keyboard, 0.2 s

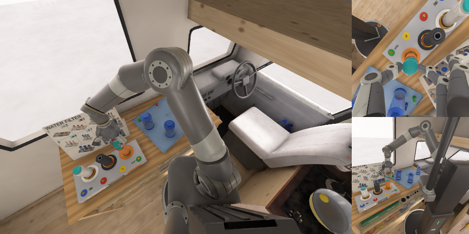R -356 671 250, -4 98 -20, -96 1 26, 36, tips 0 -32 176, 30 98 175, 0 28 178, -30 94 177. Base. Camera 897, 0 84 55, 100 0 0

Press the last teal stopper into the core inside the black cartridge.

> a47 f6 s29 x15
